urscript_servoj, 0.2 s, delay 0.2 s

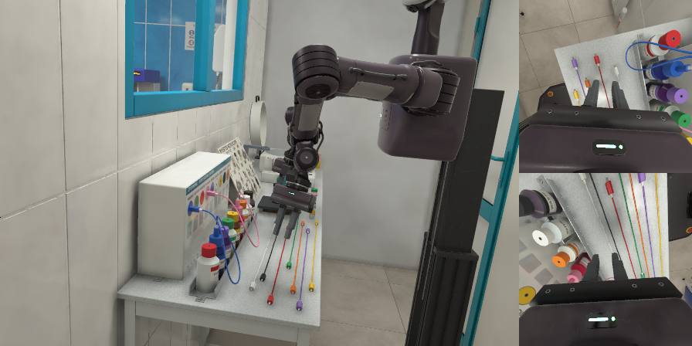R joints 90 42 -113 115 -63 -20 87, 425 -144 171, 19 3 -98, -94 29 -17, 23. L joints 97 29 -127 118 -77 -23 70, 391 211 165, 20 34 -92, 94 -34 8, 23. Torso joints 864. Base. Camera 330 1217 555, 13 -97 -22, -99 -15 8
servoj([1.5713, 0.7259, -1.9802, 2.0119, -1.1061, -0.3428, 1.5227]) # right
rq_move(201) # right
servoj([1.6870, 0.5104, -2.2137, 2.0558, -1.3421, -0.3978, 1.2272]) # left
rq_move(202) # left
set_torso([0.864])
set_base([0.000, 0.000, 0.0000])

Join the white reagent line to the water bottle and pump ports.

servoj([1.5929, 0.7051, -2.0929, 1.8932, -1.2448, -0.2844, 1.3400]) # right
servoj([1.4829, 0.3781, -2.2163, 1.7623, -1.3385, -0.3207, 1.3888]) # left
set_torso([0.866])
set_base([0.000, 0.000, -0.0002])
